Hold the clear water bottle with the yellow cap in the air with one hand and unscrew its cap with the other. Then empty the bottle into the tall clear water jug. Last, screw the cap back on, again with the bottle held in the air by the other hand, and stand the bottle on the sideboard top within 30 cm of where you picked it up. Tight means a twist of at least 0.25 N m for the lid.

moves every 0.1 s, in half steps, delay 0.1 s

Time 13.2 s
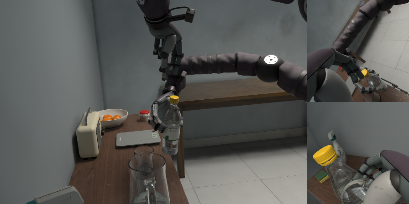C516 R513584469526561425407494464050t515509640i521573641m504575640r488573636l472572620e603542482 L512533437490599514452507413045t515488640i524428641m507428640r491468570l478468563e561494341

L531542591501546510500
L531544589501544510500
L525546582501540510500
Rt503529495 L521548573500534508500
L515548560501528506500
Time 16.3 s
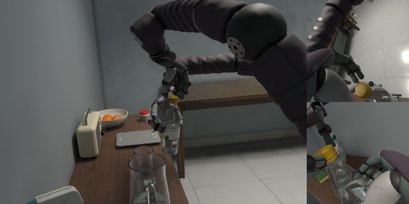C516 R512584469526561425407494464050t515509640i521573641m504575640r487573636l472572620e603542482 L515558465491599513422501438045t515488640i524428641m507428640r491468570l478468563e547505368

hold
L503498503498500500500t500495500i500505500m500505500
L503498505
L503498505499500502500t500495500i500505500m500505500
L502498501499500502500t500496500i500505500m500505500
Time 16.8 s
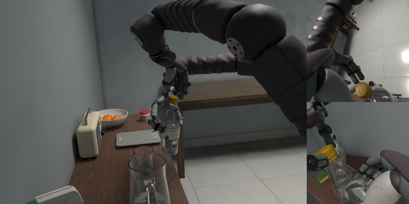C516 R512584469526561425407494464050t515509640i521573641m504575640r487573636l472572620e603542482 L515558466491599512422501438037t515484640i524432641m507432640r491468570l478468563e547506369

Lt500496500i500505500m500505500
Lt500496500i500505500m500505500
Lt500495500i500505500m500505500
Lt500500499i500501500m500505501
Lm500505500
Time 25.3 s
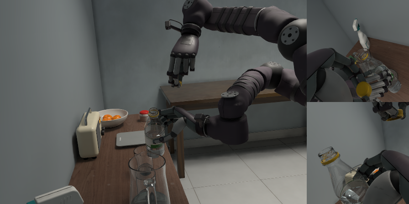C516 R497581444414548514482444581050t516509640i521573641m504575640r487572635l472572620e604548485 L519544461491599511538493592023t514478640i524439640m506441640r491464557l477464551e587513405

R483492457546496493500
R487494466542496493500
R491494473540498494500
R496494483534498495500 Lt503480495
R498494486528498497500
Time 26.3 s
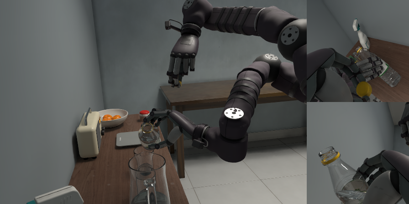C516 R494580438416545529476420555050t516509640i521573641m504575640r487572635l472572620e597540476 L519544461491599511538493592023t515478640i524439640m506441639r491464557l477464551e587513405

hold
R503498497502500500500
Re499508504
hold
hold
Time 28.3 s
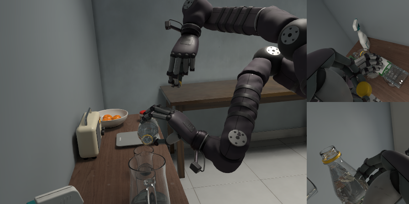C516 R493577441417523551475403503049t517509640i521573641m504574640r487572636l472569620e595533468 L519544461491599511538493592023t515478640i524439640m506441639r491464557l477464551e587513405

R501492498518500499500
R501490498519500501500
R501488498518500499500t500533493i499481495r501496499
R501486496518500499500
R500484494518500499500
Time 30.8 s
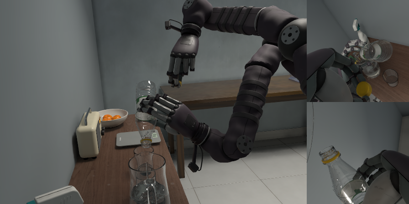C516 R493561434417484554473427437049t517509640i521573641m504574640r488572636l472569620e598520457 L519544460491599511538493592023t515478640i524439640m506441640r491464557l477464551e587513405

hold
hold
hold
hold
hold
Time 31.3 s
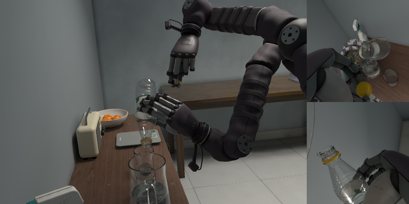C516 R493561433417483553473429435049t517509640i521573641m504574640r488572636l472569620e598519457 L519544460491599511538493592023t515478640i524439640m506441640r491464557l477464551e587513405

hold
hold
hold
hold
hold
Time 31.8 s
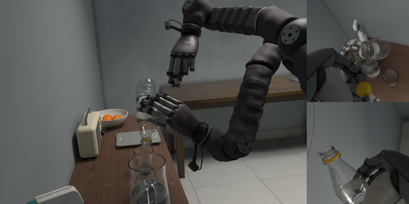C516 R493560433417483553473428435049t517509640i521573641m504574640r488572636l472569620e598519457 L519544460491599511538493592023t515478640i524439640m506441640r491464557l477464551e587513405

hold
Lt502480495i497515494
hold
hold
hold
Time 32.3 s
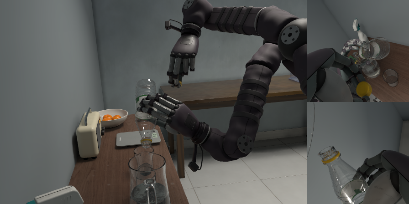C516 R493560433417483553473428435049t517509640i521573641m504574640r488572636l472569620e598519457 L519544460491599511538493592023t515478640i523439640m506441640r491464557l477464551e587513405

hold
hold
hold
hold
hold
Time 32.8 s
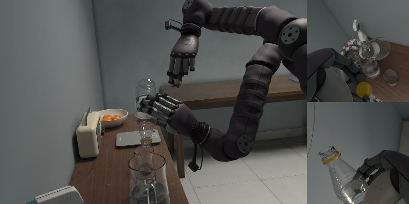C516 R493560433417483553473428436049t517509640i521573641m504574640r488572636l472569620e598519457 L519544460491599511538493592023t515478640i523439640m506441640r491464557l477464551e587513405

hold
hold
hold
hold
hold
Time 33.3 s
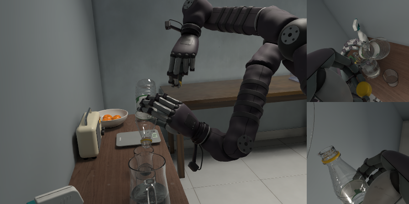C516 R493560433417483553473428436049t517509640i521573641m504574640r488572636l472569620e598519457 L519544460491599511538493592023t515478640i523439640m506441640r491464557l477464551e587513405

hold
hold
hold
hold
hold
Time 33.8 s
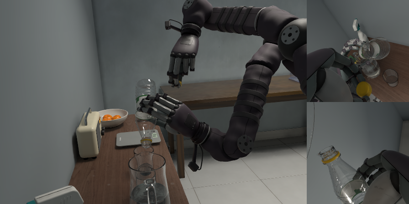C516 R493560433417483553473428436049t517509640i521573641m504574640r488572636l472569620e598519457 L519544460491599511538493592023t515478640i523439640m506441640r491464557l477464551e587513405

hold
hold
hold
hold
hold
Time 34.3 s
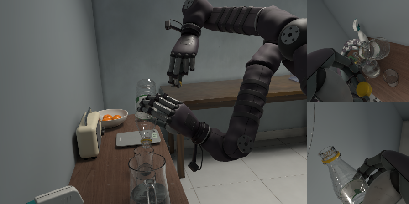C516 R493560433417483553473428435049t517509640i521573641m504574640r488572636l472569620e598519457 L519544460491599511538493592023t515478640i523439640m506441640r491464557l477464551e587513405

hold
hold
hold
Lt501480495
hold
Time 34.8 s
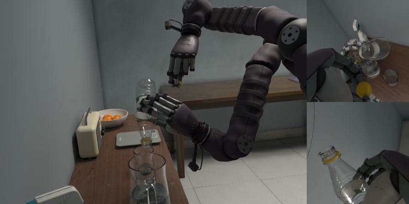C516 R493560433417483553473428436049t517509640i521573641m504574640r488572636l472569620e598519457 L519544460491599511538493592023t515478640i523439640m506441640r491464557l477464551e587513405

hold
hold
hold
hold
hold
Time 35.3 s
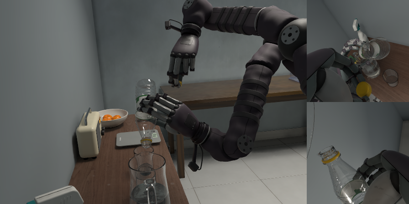C516 R493560433417483553473428436049t517509640i521573641m504574640r488572636l472569620e598519457 L519544460491599511538493592023t514478640i523439640m506441640r491464557l477464551e587513405

hold
hold
hold
hold
hold
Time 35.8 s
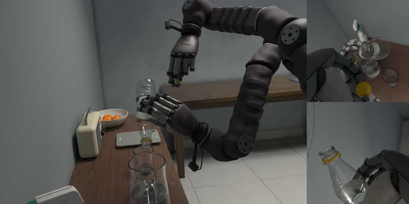C516 R493560433417483553473428436049t517509640i521573641m504574640r488572636l472569620e598519457 L519544460491599511538493592023t514478640i523439640m506441640r491464557l477464551e587513405

R501504506492500502500
R501512512482502503500
R501520520469502502500
R502526522461502502500
R502530524455500501500
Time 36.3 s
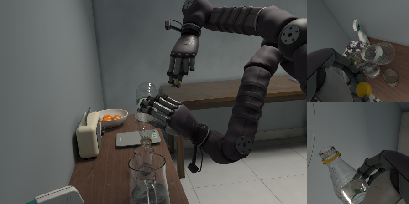C516 R493563436418489555473421444049t517509640i521573641m504574640r488572636l472569620e597521458 L519544460491599511538493592023t514478640i523439640m506441640r491464557l477464551e587513405

R502534524453500502500
R501532520453500502500e491538531
R503532518453500502500
R502530514452500500500
R502530510452500500500
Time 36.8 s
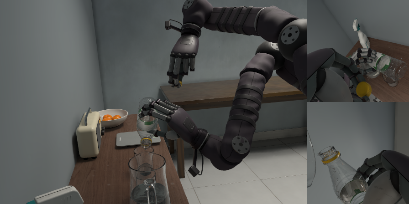C516 R493572441417509556474406477049t517509640i521573641m504574640r488572636l472569620e595529465 L519544461491599511538493592023t514478640i523439640m506441640r491464557l477464551e587513405

R501526506453500502500
R501522504453500502500
R502516500453500502500
R501510498453500502500
R502508493452500500500
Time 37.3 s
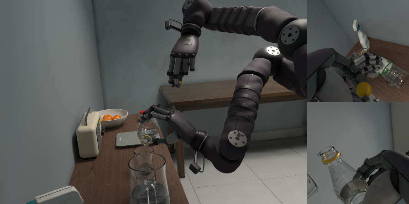C516 R493578441417527550475404510049t517509640i521573641m504574640r488572636l472569620e595534469 L519544461491599511538493592023t514478640i523439640m506441640r491464557l477464551e587513405

R500506492452500500500 Lt503480495m500507497
R502506491452500500500e502530524
R502504493453500502500e504530526
R501504496451500502500
R501500498451500502500
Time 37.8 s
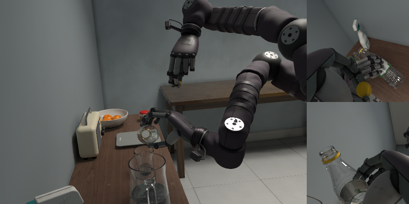C516 R493580440417541538475413542049t517509640i521573641m504574640r488572636l472569620e596539474 L519544461491599511538493592023t515478640i523439640m506441640r491464557l477464551e587513405

R503500503452502504500
R508500515454502506500
R512502524454504507500
R517502533454504507500
R523500540453504510500e540532550
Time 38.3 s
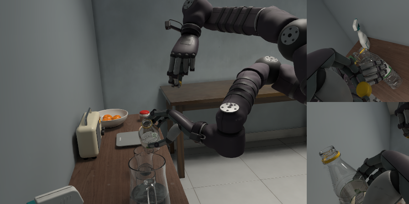C516 R494581442416548525479429567049t517509640i521573641m504574640r488572636l472569620e598543478 L519544461491599511538493592023t515478640i523439640m506441640r491464557l477464551e587513405

R529500548453504512500
R538500560453504512500
R544502569456506513500
R551502578458508515500e582534564 L501504498505496503500
R556502581461508516500 L501512498509494504500
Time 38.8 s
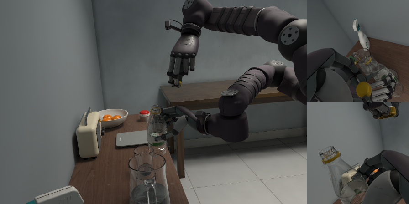C516 R500581453413547511486453587049t517509640i521573641m504574640r488572636l472569620e609548489 L519544461491599511538493592023t515478640i523439640m506441640r491464557l477464551e587513405

R557506578465510515500 L500520500512492505500
R555508569470510514500 L499526502512492505500
R550512549478510512500 L497530503
R541514531485510508500 L497532503
R526510514 L496526501
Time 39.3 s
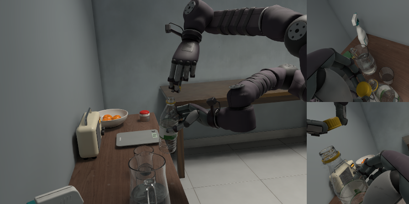C516 R512583468409540508497474597049t517509640i521573641m504574640r488572636l472569620e627555500 L518550462487598517534488593023t515478640i523439640m506441640r491464557l477464551e590511403

R514506505497504503500 L498520500502500500500
L500512498
hold
hold
hold
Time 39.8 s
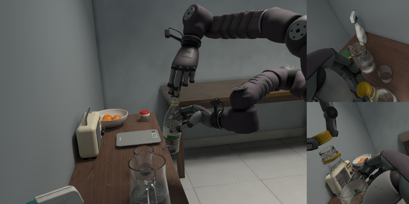C516 R514584469408539509499476597049t517509640i521573641m504574640r488572636l472569620e628555501 L518553462487597518534487593023t515478640i523439640m506441640r491464557l477464551e590511403

hold
L500504494504500499500
L500508492506502499500
L498514492
L499518494
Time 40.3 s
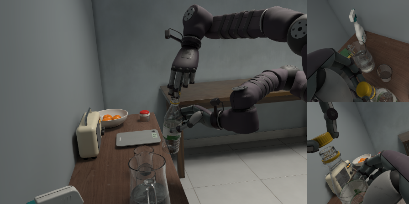C516 R514584469408539509499476597049t517509640i521573641m504574640r488572636l472569620e628555501 L518554462488597520534485593023t515478640i523439640m506441640r491464557l477464551e591510402

L498518499
L498516500
L498512500
L500510500
hold
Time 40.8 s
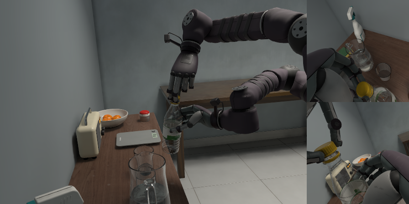C516 R514584469408539509499476597049t517509640i521573641m504574640r488572636l472569620e628555501 L517557462488597521535485593023t515478640i523439640m506441640r491464557l477464551e591510402

hold
Ri499480495m500489497l500499500 Lt502479494
Lt502476494i498516494m500508497
Lt503473492i498518493m499510496
Lt503471491
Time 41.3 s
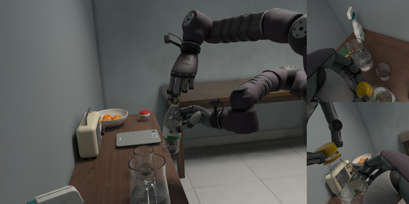C516 R514584469408539509499476597049t516509640i520573641m504574640r488572636l472568620e628555501 L517558463488597521535485593022t515478640i524439640m506441640r491464557l477464551e591510402

R501496498500498500500e505506503 L499502496500502500500
R502496500501490498500e520506507 L499502496499516502500
R500494502503480495500 L501500498496532507500
R501494504504468493500 L501500498494550510500
R501494506506458490500 L501500498493560514500
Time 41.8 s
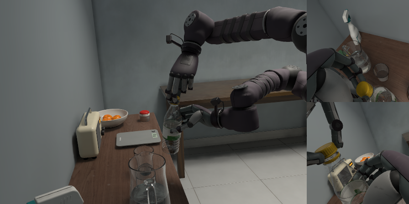C516 R513584469409541501490475596049t516509640i520573641m503574640r488572636l472568620e634555502 L517558463488597521548487587022t515477639i525439640m505442640r491464557l477464551e594507399

R502494508506454490500 L501502498491568515500
R501496506506452490500 L501502498492570517500
R501494506506452490500e577476501 L501500498492572517500
R500494506506452490500t502533493 L501500496492572517500
R500494506506452490500 L501500498491572515500t503472492i496519492
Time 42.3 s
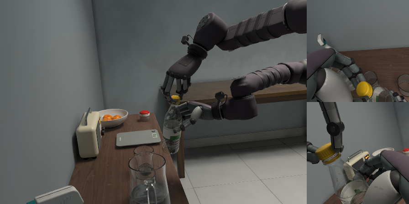C516 R514584469415547476460473588049t516509640i520573641m503574640r488572636l472568620e647551504 L517558463488597521581497558022t515477639i525439640m505442640r491464557l477464551e600501390

R500496506506452490500 L501502498491570515500
R500496506506452490500 L499500496492570517500
R499496504505452488500 L501500496492570517500
R497496503506452490500 L501500496492570517500
R495492505506454490500 L501500498491570515500
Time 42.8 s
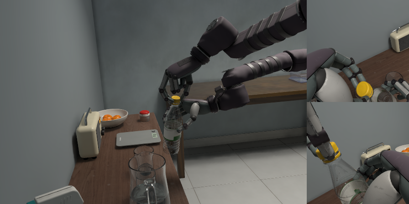C516 R514585469434555450429474565049t517509640i520573641m504574640r488571636l472568620e653533497 L517558462488597521599511506022t515477640i524439640m505442640r491464557l477464551e601493374

R496490507506454492500 L501500498491570515500
R498488507508454490500 L501498498491570515500
R499490504508452490500 L501498496492570517500
R498492500507452488500 L501500498494572516500
R496494499505452488500 L501502498493572514500
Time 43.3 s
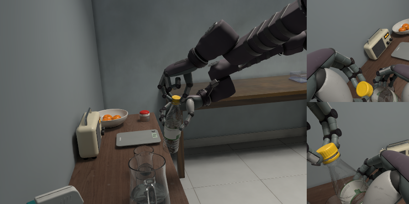C516 R514584470457562434410477537049t517509640i520573641m504574640r488571636l472568620e641518485 L517558463487597520587521456022t515478640i524439640m505442640r491464557l477464551e595489361

R495496497505454488500 L499504496491570515500
R493496498505454488500 L499504496491570515500
R495496497508454490500 L499502496491568515500
R495496497508456490500 L499502496493566512500
R495494497506458490500 L499500494493562512500e430512470
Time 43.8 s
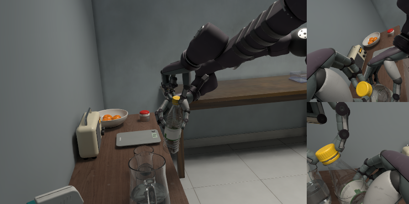C516 R514584469483566427402482507049t516509640i520573641m503574641r488572636l472568620e631521485 L517559463487597520557524421022t515478640i524439640m505442639r491464557l477464551e582488351

R495496497506462490500 L499500494493556512500
R497496497504466493500 L501502496494552510500
R497496497503474495500 L501502498496538507500
R500496498
L504502499498510500500
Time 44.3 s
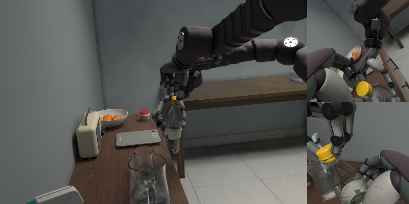C516 R514584469504569428402488483049t517509640i520573641m503574641r488571636l472568620e620528485 L516558462487597521523524406022t515478640i524439640m505442639r491464557l477464551e570490346

hold
hold
hold
hold
Lt501480495i498513495m501506498
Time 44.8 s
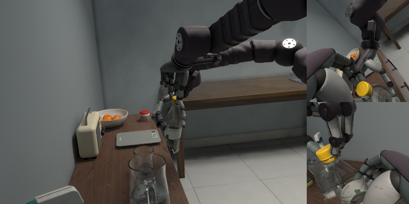C516 R514584469505569428402488481049t517509640i520573641m503574640r488572636l472568620e619529485 L517558463487597521520524405022t515478640i524439640m505442639r491464557l477464551e569491346

Lt500494499i499504499m500502499
Lt500501500i500499500m500499500
Lt500503500i500497500m499497500
Lt500505500i500495500m500494500r500500501l500500501
Lt500507499i500491500m500489500r500502506l501502505
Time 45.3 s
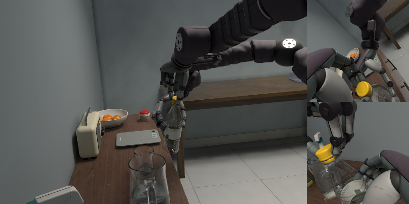C516 R514584469505569428402488481049t517509640i520573641m503574640r488571636l472568620e619529485 L517558462487597521520524405027t515481640i524437640m505440640r491464557l477464551e569491346

Lt500505500i500494501m501491501r500504508
Lt500502500i500498500m501495501r500504508l500502505
Lr500501506l500501506
Lt500499500r500500505l500502505
Ll500501504
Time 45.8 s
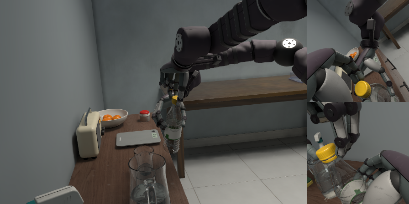C516 R514584469505569428403488481049t517509640i520573641m503574640r488571636l472568620e619529485 L517559462487597521521523405041t515486640i524431640m506430641r491468568l478467560e569491346

Ll500501502
hold
hold
hold
hold
